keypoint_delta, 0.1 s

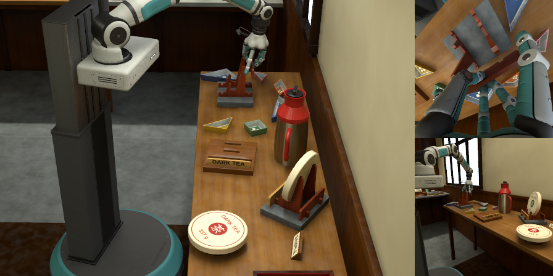R 202 1212 2547, -14 99 0, 99 14 -1, 4, tips 0 -10 146, 89 -29 145, 6 8 146, -6 8 146, -97 -31 142. Base. Camera 2203, 0 53 85, 100 0 0

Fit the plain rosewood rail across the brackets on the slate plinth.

R497536503493499502509501502t500523484i500500500m488476481r511482486l497499498 B500500500
